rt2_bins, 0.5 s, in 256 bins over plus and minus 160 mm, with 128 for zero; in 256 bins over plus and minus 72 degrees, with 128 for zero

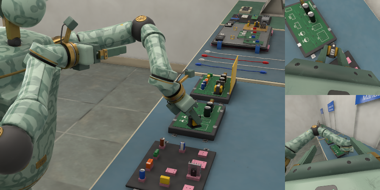R 373 60 1218, 41 91 -6, 91 -40 10, 110. L 595 255 945, 42 45 -79, 73 -69 0, 31. Base. Camera 827 -923 1541, -31 87 -40, 94 34 1

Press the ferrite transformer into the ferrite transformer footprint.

0 128 128 128 128 128 128 0 135 172 123 128 128 180 255 128 128 128
